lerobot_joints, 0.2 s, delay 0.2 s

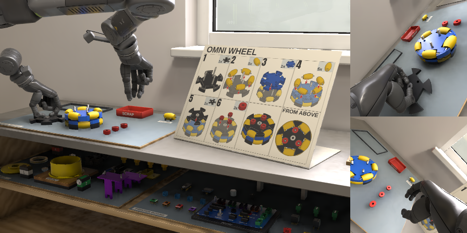R joints 113 75 -124 127 -129 50 -121, 428 -289 130, 0 0 -100, 99 15 0, 30, tips 15 24 125, 23 69 125, 6 70 126, -10 40 66, -22 39 60. L joints 38 33 -56 113 27 -72 39, 445 71 17, -3 -4 -100, -92 40 1, 4, tips 18 -33 107, 18 -59 108, 7 -44 68, -10 -41 60, -21 -40 54. Torso joints 252. Base. Camera -662 -1024 361, 86 47 -22, 48 -88 -1
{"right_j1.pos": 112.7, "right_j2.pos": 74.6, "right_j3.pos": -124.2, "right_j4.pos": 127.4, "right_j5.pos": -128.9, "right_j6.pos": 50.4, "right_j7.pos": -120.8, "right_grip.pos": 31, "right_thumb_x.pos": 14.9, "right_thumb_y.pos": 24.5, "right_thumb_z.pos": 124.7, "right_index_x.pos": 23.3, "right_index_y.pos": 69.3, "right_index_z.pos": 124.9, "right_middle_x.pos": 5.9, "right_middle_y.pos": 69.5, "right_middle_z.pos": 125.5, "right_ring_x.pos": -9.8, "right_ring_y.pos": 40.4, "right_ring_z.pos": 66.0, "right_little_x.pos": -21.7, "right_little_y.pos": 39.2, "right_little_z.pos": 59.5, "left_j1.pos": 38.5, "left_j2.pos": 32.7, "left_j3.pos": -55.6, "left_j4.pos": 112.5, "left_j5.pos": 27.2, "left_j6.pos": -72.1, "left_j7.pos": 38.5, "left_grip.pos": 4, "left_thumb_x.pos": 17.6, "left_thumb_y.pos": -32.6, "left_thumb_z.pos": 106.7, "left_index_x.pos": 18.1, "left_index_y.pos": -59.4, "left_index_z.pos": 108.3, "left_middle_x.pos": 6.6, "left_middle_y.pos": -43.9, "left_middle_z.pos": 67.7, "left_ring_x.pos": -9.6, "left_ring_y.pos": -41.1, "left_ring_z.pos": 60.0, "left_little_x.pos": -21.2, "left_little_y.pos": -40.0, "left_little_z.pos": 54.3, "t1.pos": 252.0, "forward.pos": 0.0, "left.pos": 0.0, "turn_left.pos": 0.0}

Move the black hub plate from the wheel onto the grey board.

{"right_j1.pos": 112.7, "right_j2.pos": 74.6, "right_j3.pos": -124.2, "right_j4.pos": 127.4, "right_j5.pos": -128.9, "right_j6.pos": 50.4, "right_j7.pos": -120.8, "right_grip.pos": 31, "right_thumb_x.pos": 15.1, "right_thumb_y.pos": 24.7, "right_thumb_z.pos": 124.2, "right_index_x.pos": 23.3, "right_index_y.pos": 68.8, "right_index_z.pos": 124.9, "right_middle_x.pos": 5.9, "right_middle_y.pos": 69.5, "right_middle_z.pos": 125.6, "right_ring_x.pos": -9.8, "right_ring_y.pos": 40.4, "right_ring_z.pos": 66.1, "right_little_x.pos": -21.5, "right_little_y.pos": 38.9, "right_little_z.pos": 59.1, "left_j1.pos": 38.7, "left_j2.pos": 32.8, "left_j3.pos": -55.5, "left_j4.pos": 112.8, "left_j5.pos": 27.4, "left_j6.pos": -72.5, "left_j7.pos": 38.6, "left_grip.pos": 8, "left_thumb_x.pos": 17.6, "left_thumb_y.pos": -30.0, "left_thumb_z.pos": 106.8, "left_index_x.pos": 18.0, "left_index_y.pos": -62.0, "left_index_z.pos": 108.6, "left_middle_x.pos": 6.5, "left_middle_y.pos": -43.9, "left_middle_z.pos": 68.3, "left_ring_x.pos": -9.7, "left_ring_y.pos": -41.2, "left_ring_z.pos": 60.3, "left_little_x.pos": -21.5, "left_little_y.pos": -40.0, "left_little_z.pos": 54.9, "t1.pos": 252.0, "forward.pos": 0.0, "left.pos": -0.1, "turn_left.pos": 0.0}
